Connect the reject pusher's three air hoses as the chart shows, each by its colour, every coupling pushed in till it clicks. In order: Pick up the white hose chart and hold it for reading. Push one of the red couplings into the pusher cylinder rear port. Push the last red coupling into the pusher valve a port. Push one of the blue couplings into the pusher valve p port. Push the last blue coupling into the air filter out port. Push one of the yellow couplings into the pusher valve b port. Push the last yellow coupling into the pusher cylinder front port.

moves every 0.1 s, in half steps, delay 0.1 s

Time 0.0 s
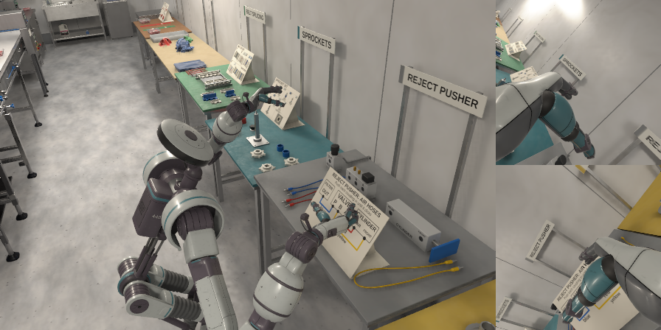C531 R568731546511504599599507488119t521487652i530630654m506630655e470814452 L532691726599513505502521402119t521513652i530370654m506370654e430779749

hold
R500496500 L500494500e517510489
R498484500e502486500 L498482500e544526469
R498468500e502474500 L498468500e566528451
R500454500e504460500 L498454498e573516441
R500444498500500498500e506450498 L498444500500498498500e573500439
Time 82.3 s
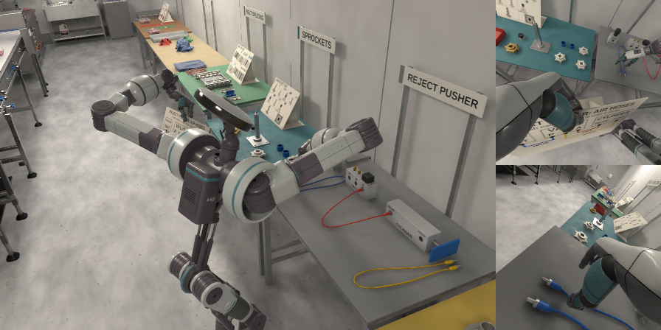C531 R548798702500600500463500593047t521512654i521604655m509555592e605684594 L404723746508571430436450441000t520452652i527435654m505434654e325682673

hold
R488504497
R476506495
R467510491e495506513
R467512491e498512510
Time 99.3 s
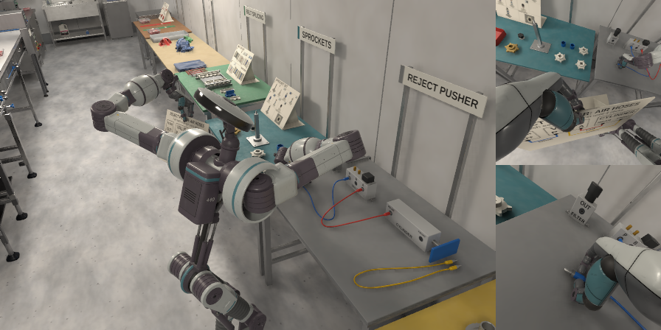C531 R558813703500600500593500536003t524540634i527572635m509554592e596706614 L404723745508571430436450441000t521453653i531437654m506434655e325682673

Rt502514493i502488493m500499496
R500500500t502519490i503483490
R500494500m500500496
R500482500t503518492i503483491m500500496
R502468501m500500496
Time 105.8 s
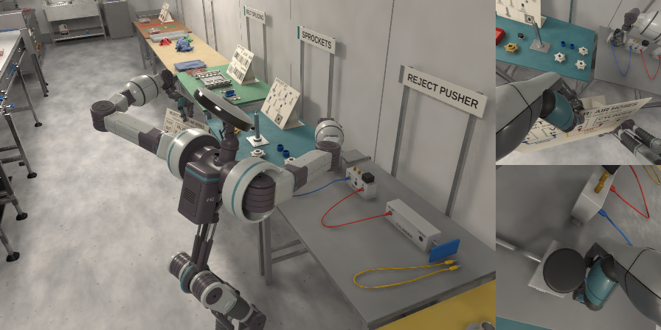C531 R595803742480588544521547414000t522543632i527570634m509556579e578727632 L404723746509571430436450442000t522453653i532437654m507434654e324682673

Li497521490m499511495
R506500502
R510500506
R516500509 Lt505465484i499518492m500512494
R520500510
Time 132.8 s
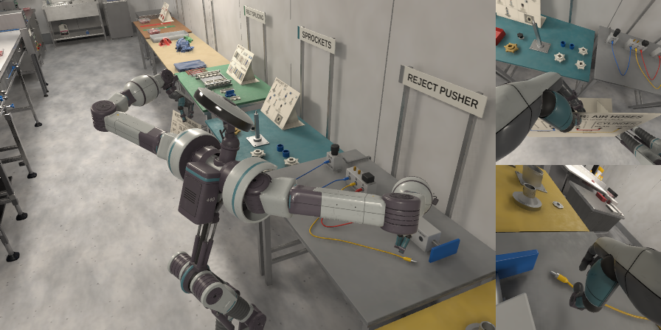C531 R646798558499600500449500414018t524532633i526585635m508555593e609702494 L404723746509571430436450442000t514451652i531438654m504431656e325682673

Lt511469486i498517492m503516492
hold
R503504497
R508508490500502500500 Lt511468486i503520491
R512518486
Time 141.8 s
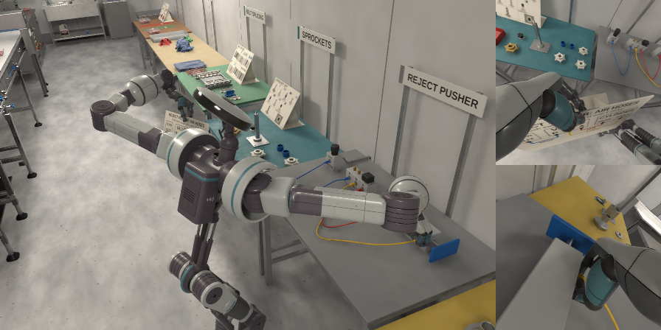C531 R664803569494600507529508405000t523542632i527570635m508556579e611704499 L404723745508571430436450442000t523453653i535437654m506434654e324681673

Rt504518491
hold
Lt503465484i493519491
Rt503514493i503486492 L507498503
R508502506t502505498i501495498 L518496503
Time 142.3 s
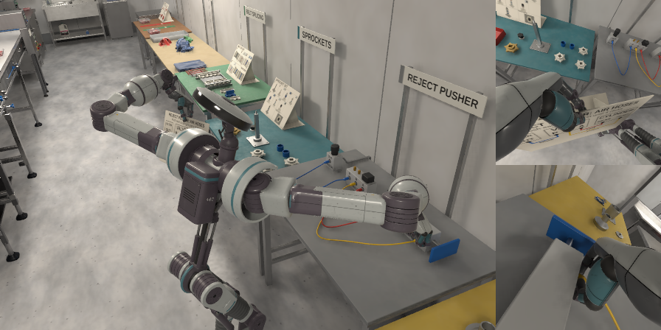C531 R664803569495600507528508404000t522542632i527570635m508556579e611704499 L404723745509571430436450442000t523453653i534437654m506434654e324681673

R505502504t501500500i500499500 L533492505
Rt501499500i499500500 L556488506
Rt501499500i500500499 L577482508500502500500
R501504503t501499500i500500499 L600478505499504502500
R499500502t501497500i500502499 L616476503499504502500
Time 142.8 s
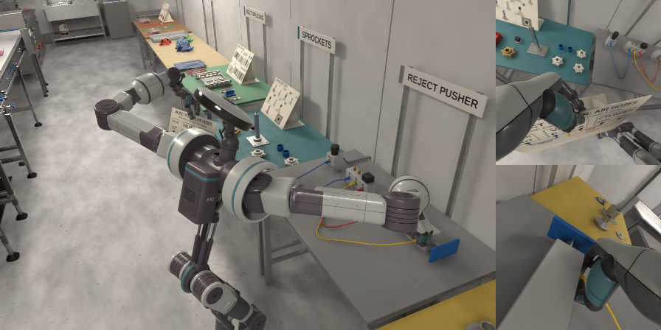C531 R665803570495600507529509405003t522541632i527572636m508556579e611704499 L416720747508571430436450442000t523453653i534437654m506434654e327683679

R498490499t501492501i499508499m500499504 L630474495t504465484i495520490
R498476499t501489502i498513499m500500507 L636474489498504499500
R494450500496500498500t501489502i498514500m500500507 L638476479498504499500e567568595
R491426501492496494500t501490501i499511500m500500507 L637480472498506499500
R494410510487480490500t500493499m500499506 L635482463t507466484i500519491
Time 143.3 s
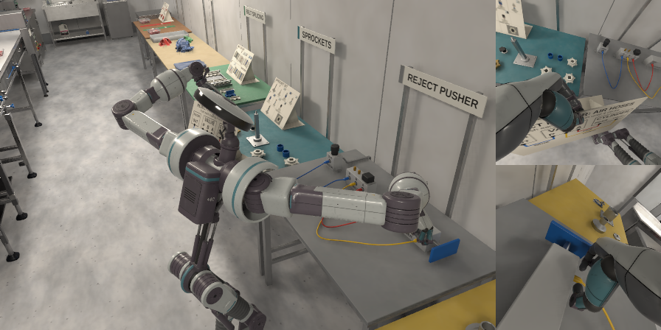C531 R664798570495600506529508404019t523530634i525585635m508556585e611703498 L446714745504570429434449445000t520453653i528436654m506435654e340693701

R504406521484462487500t501497499m500499505e495464496 L631484455499504502500
R522422531482448486500t500500499m500499503 L627490440499506502500
R541438537485444485500m500500502 L623494432497506501500i494520490
R553452535487442484500 L618500419497506501500e607560561
R555456529490440483500 L613502410497506501500
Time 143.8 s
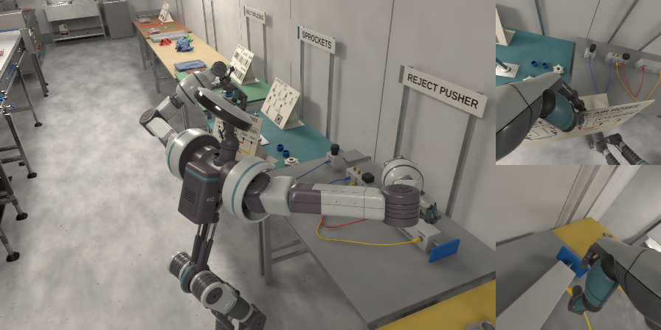C531 R669777576508599493561490422027t524525633i525591635m508554592e610697497 L481712731500570428432447449000t520453653i533438654m506434654e366715723

R554456522494438482500 L603504402499506502500
R551454517498438480500e477500447 L597506397497506501500
R553454509502438479500 L592508393497506501500t509465484i498519491
R552454500505438478500 L590510392498506499500
R549452481509438478500e440552395 L587512389499506502500
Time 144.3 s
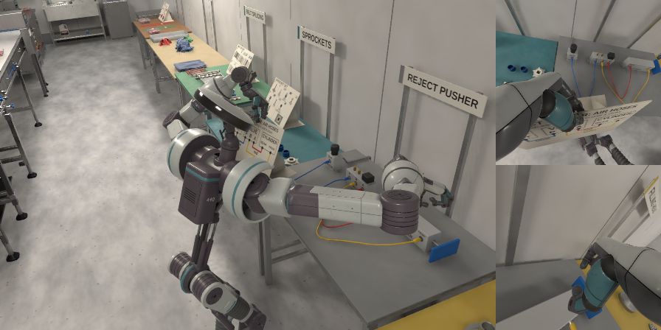C531 R684765581526597498590475463027t524525633i525591635m508554593e606696488 L506714706495569428430446453000t519453653i528437654m506434654e392725735

R543448464511438479500e425564382 L586512386499506502500i502517492
R536450439515440480500 L582512385497506501500
R528452427517442481500 L582512385497506501500t509465484i500518492
R516458424516448483500 L581514384497506501500i494521489
R509464432512458486500 L580512386497506501500
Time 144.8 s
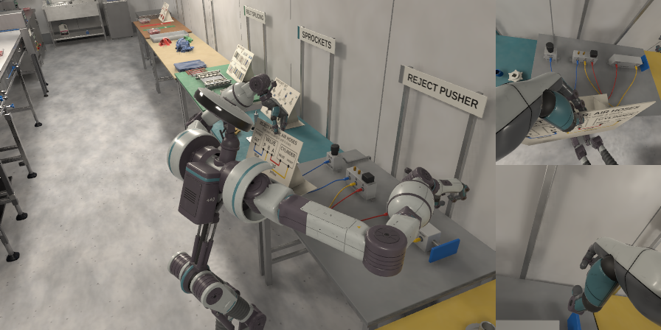C531 R693752571536591522592461508027t524525633i525591635m508554593e588710462 L528717678490569428428445458000t520453653i534438654m506433655e422730739

R505476450510472491500 L581512388497506501500t510465484i496520490m501514493
R503486467507482494500 L583510389499506502500i499518491
R502494484 L587512389499506502500
R501500492 L587510389498506499500
L589508390498504499500
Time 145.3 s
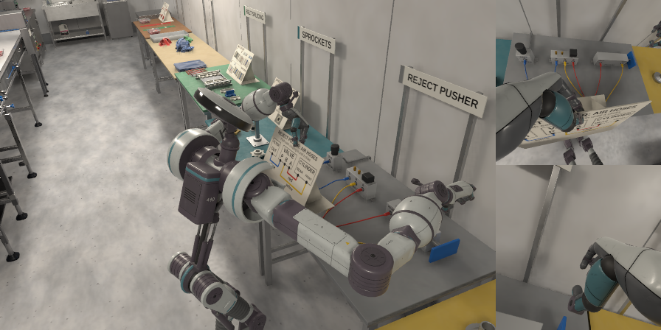C531 R694748562537587533587455522027t524525633i525591635m508554593e576717451 L549720649484568428427443462000t519453653i529437654m505434654e456731736

L589504394497504501500
L591504395499504502500
L595506396499504502500e618482441
L599510398500504500500e611484436
L600514401498504499500e604488431
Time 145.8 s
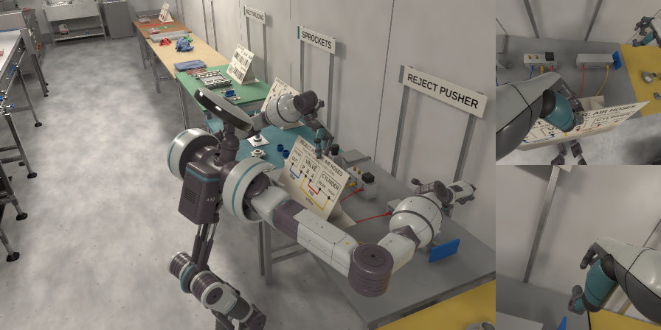C531 R694748562537587533587455522027t524525633i525591635m508554593e576717451 L572722622480567429426442466000t520453653i529437654m505434654e489729723

L599522402498502499500t511465483i500518492
L597532408498502499500
L587546421i501517492
L572556437498500499500i503515494
L552562459i501518492
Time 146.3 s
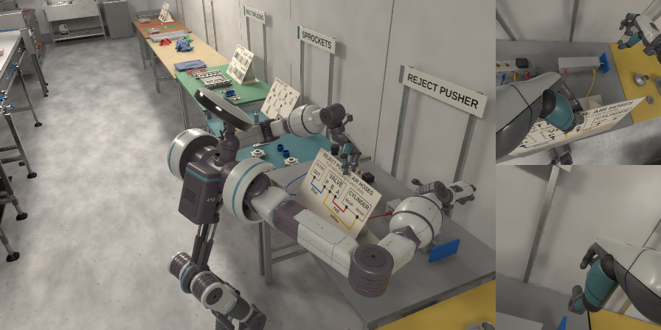C531 R694748562537587533587455522027t524525633i525591635m508554593e576717451 L594729601477567429425442469000t521453653i527436654m505435654e513728705

L531562476i498521490
L516552492i501519492
L506540500t509466484i504517493
L504526502
L502516501499500502500t508466484i503519492m501511494
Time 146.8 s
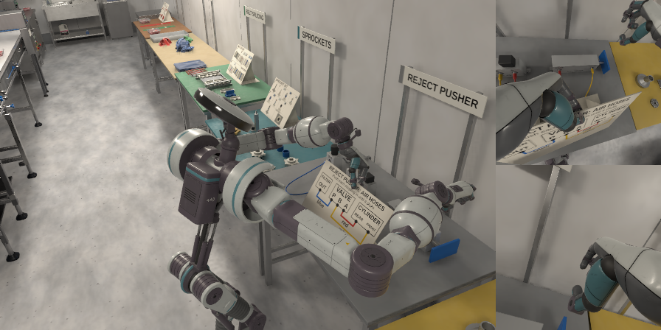C531 R694748562537587533587455522027t524525633i525591635m508554593e576717451 L602744594478567429425442469000t523452653i528435655m505435654e517735699

L502508501i499521490
hold
hold
Lt505466484i502519492
hold
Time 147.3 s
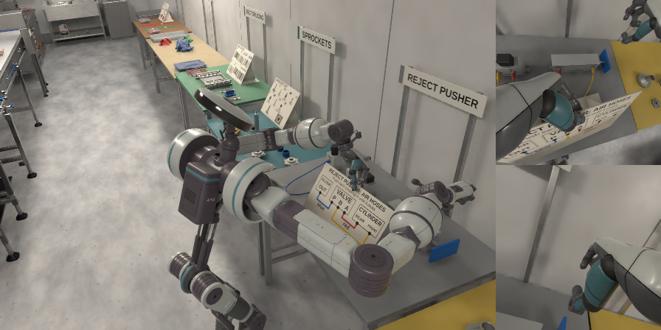C531 R694748562537587533587455522027t524525633i525591635m508554593e576717451 L602745594477566429425441470000t524453653i527435654m505436654e516737699

Li499521490
L500500500i492524488m502511494
L500506500
L500510500i496522489
L500512500i499520491m500511495
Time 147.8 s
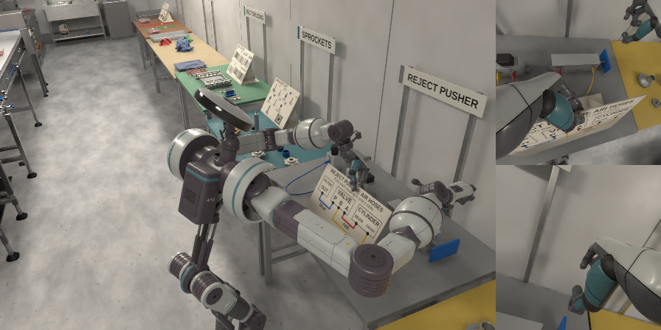C531 R694748562537587533587455522027t524525633i525591635m508554593e576717451 L602746594477566429425441469000t522453653i529436654m507435654e516737699

L500510500
L500510500
L500510500i496522489m500512494
L500512500
L499512502
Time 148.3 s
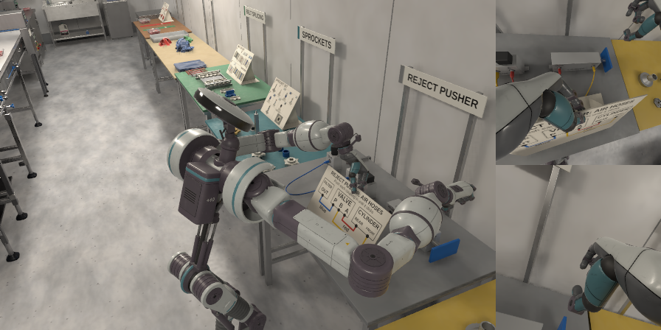C531 R694748562537587533587455522027t524525633i525591635m508554593e576717451 L602749594477566429425441470000t523453653i531436655m505435654e516739698

L499498502i499520491
hold
hold
Lt504465483i496522489m502512493
hold
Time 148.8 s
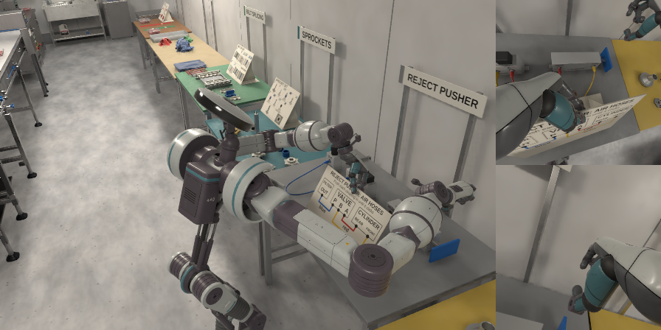C531 R694748562537587533587455522027t524525633i525591635m508554593e576717451 L602749595477566429425441469000t525453653i533436655m505435654e516739699

hold
L500502500500500500500t503473489i498516492m501509495
Lt501491497i500506498m500503499
L499504502t501500500i501500500m499500500
Lt500501500i501500500m500499500
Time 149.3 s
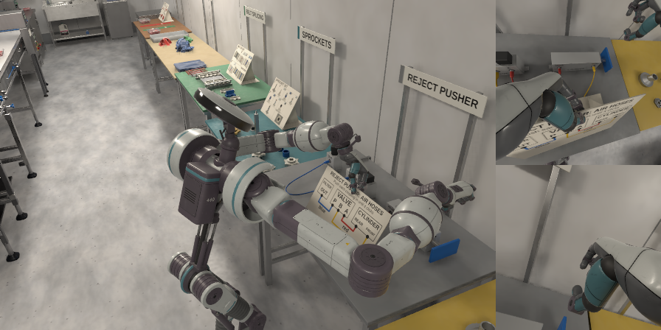C531 R694748562537587533587455522027t524525633i525591635m508554593e576717451 L602749594477567429425442469000t524454653i531435655m505435654e516739699

Li500499500
L502500501t500500499i500499500m500498500
L506492502t500501499i500497500m500497500
L513480505501500498500t499505499i500491499m500492500
L527460518499500491500t498510500i499488500m500489500
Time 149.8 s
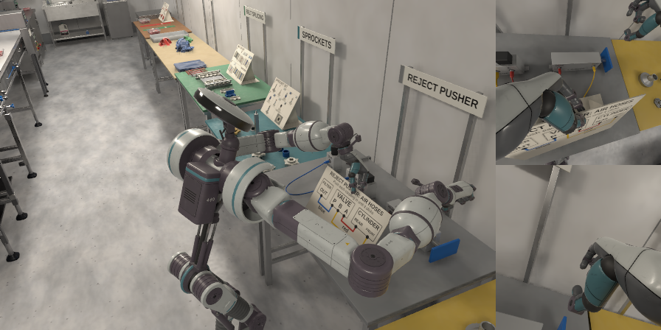C531 R694748562537587533587455522027t524525633i525591635m508554593e576717451 L602749595477566429425441469003t524457653i531434655m505432654e516739698

L533444529497500481500t498513500i499487500m500488501
L503440540493500465500t498515500i499488501m500488501
L462444540490500450500i499489500m500489500
L424444527489500443500t500509500i499489500m500489500
L409438510488500441500t500508501i500489500m500489500e406552560
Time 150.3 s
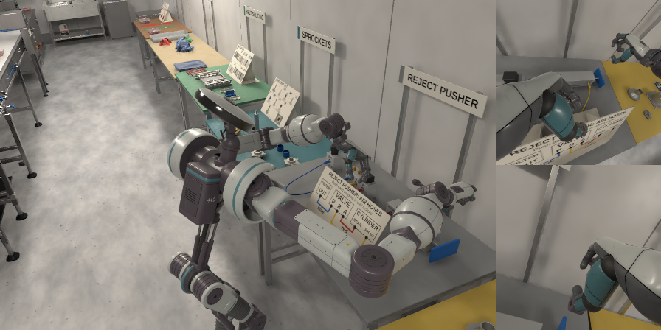C531 R695748562536587533587455522027t524525633i525591635m508554593e576717451 L603736602495568426412462471041t521475653i530414655m505414654e510739705

L403442494488500441500t500508500i500490500m500490500
L401454489487500443500t500504500i500493500
L401470487488502452500t500501500
L408482488491502459500
L427490489493502471500
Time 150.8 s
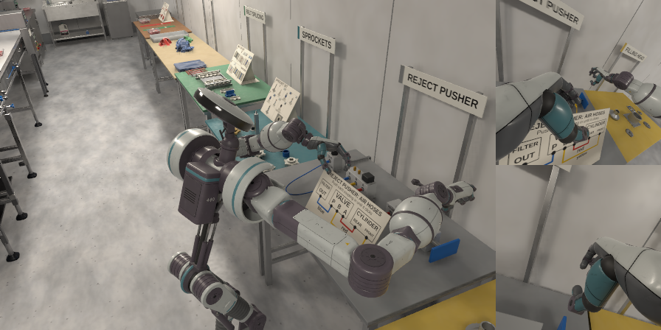C531 R694748562537587533587455522027t524525633i525591635m508554593e576717451 L581723601525557422404505473060t521483653i530402655m505402654e487755716

L447498491494502482500
L472502495
L491502496
hold
hold
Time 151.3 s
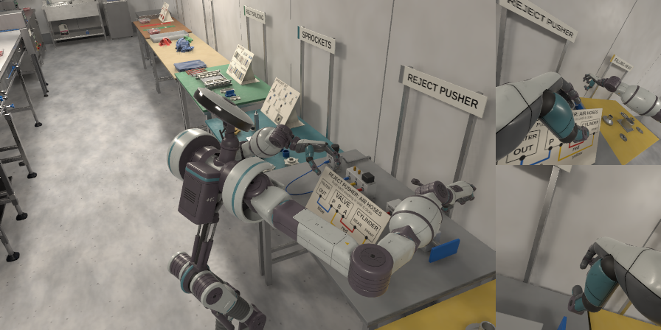C531 R694748562537587533587455522027t524525633i525591635m508554593e576717451 L572722599531551420405515473060t521482653i530402655m505402654e478763717

hold
hold
hold
hold
hold
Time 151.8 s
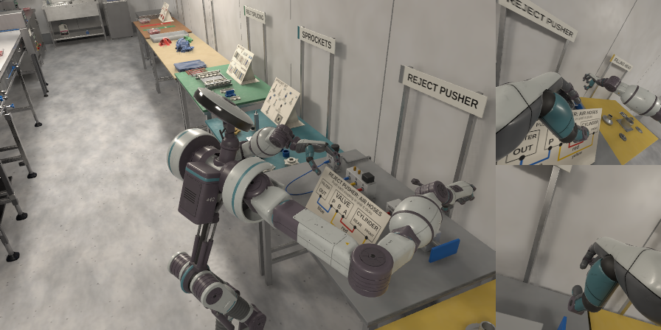C531 R694748562537587533587455522027t524525633i525591635m508554593e576717451 L572722599531551420405515473060t521482653i530402655m505402654e478763717

hold
hold
hold
hold
hold
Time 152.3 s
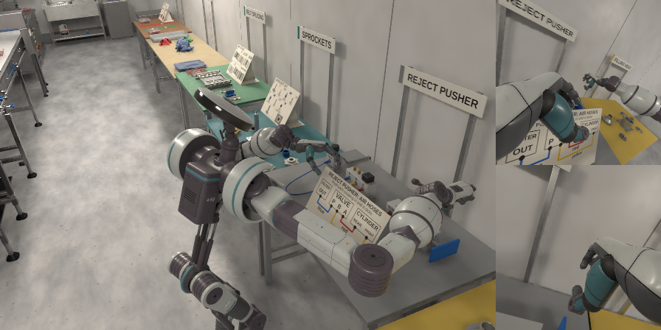C531 R694748562537587533587455522027t524525633i525591635m508554593e576717451 L572722599531551420405515473060t521482653i530402655m505402654e478763717

done
